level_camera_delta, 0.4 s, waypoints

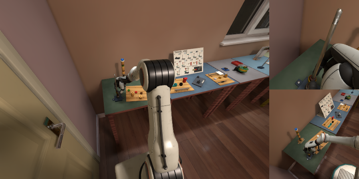R -156 648 679, -31 93 -20, -53 1 85, 7, tips 24 45 154, 25 84 157, 9 63 94, -14 60 84, -30 58 76. Camera 738, 0 67 74, 100 0 0

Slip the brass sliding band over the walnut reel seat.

R500533500500500500493t500503499i501496498m500500500r500500500l501500500
